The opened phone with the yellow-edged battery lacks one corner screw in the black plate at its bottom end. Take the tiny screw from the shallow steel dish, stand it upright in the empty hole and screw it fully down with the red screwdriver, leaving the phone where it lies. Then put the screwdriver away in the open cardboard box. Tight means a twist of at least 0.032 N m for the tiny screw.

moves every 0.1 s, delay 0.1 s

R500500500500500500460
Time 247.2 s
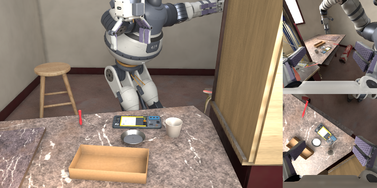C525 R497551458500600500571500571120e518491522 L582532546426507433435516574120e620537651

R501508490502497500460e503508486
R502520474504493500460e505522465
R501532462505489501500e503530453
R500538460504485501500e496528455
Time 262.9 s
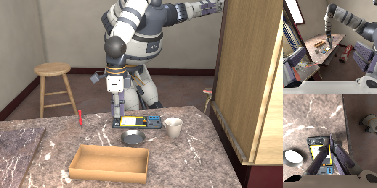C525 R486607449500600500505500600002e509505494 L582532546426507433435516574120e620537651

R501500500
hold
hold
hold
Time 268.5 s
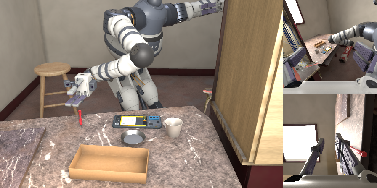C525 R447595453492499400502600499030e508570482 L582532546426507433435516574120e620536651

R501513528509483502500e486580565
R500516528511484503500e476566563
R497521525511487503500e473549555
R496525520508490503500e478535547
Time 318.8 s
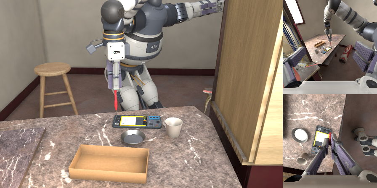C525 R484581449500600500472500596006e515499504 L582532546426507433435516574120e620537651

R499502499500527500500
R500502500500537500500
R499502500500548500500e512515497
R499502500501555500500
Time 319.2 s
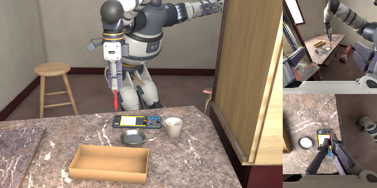C525 R484581449500600499510501599006e517502504 L582532546426507433435516574120e620537651

R499502500501559500500e514519496
R499502501500560501500
R499502501500561501500e512518497
R499502501500561500500
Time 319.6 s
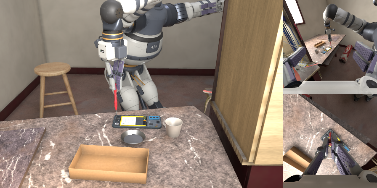C525 R484581449500600500577500564006e522508503 L582532546426507433435516574120e620537651

R500502501501561500500e509517496
R500502501501561500500
R500502501501560500500e508516497
R500502501500560500500
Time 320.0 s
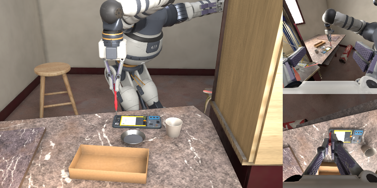C525 R484581450500600500599500489006e526514502 L582532546426507433435516574120e620537651

R500502501500561500500e507517497
R501502501500561500500
R501501501501561500500e506516497
R501501500501558500500
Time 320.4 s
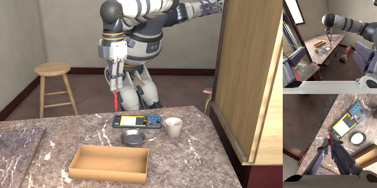C525 R484581450500600500561500421006e528519501 L582532546426507433435516574120e620537651

R501502500500545500500
R500502500500531500500
R500501500500523500500e502507499
R500501500500521500500
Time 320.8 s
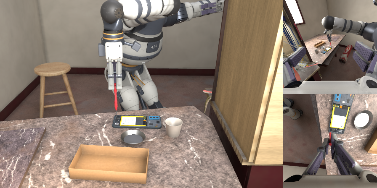C525 R484581450500600500509500400006e529522500 L582532546426507433435516574120e620537651

R501501500500520500500
R501501500500522500500
R501501499500534500500e502509498
R501501499500548500500
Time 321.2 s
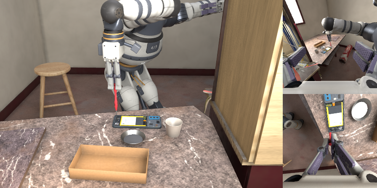C525 R484581450500600500480500402006e530524500 L582532546426507433435516574120e620537651

R501501499500557500500
R500501499500558500500e502510498
R500501500500546500500
R500501500500532500500
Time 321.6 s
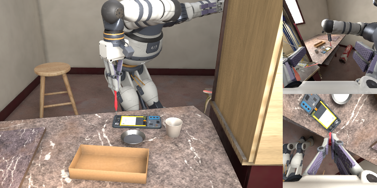C525 R485581450500600500420500440006e531528499 L582532546426507433435516574120e620537651

R500501500500522500500
R500501500500520500500
R500501499500520500500e500507497
R500501499500520500500
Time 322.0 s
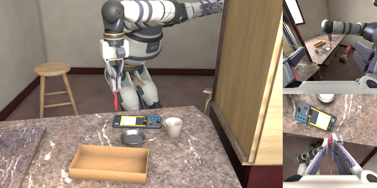C525 R485581450500600500405500468006e531529499 L582532546426507433435516574120e620537651

R500501499500520500500
R500501500500520500500
R500501500500520500500
R500501500500520500500
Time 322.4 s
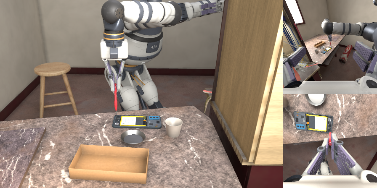C525 R485581450500600500400500494006e531531498 L582532546426507433435516574120e620537651

R500501500500520500500e500504499
R500501500500518500500
R500501500500512500500
hold
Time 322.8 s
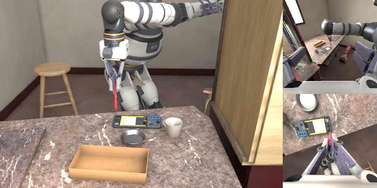C525 R485581450500600500402500519006e531532498 L582532546426507433435516574120e620537651

hold
hold
R500499500
R500497500500496500500
R500497500500478500500e499497500
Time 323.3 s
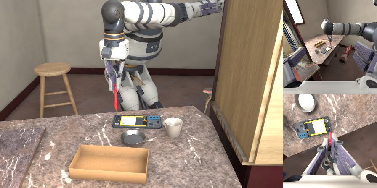C525 R485581450500600500402500522006e531532498 L582532546426507433435516574120e620537651

R500498500500457500500
R500499501500444500500e499491502
R500499501500440500500
R500500501500440500500e499492502
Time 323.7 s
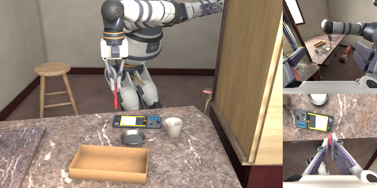C525 R485580450500600500403500475006e531529499 L582532546426507433435516574120e620537651

R499500501500440500500
R499500501500440500500e499493502
R499500500500440500500
R499500500500440501500
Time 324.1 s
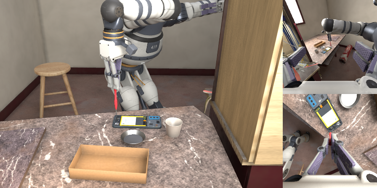C525 R484580450500600500450500413006e530526499 L582532546426507433435516574120e620537651

R499500500500440500500e497489502
R499499500500440500500
R499500500500440500500
R499500500500439500500e496487503
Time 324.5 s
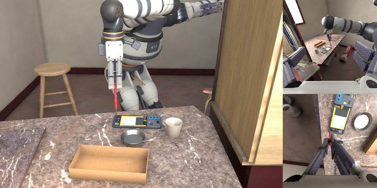C525 R484580450500600500528500404006e529521500 L582532546426507433435516574120e620537651

R499500500500440500500
R500499499500440500500e495489502
R500500499500440500500
R500500499500440500500e494487503
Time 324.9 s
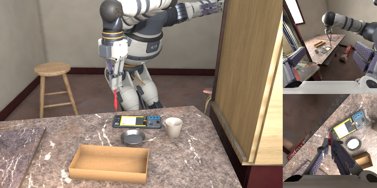C525 R484580450500600500589500454006e527516501 L582532546426507433435516574120e620537651

R500499499499440500500
R500500499500440500500e493486503
R500500499500440500500
R501500499500440500500e491486503
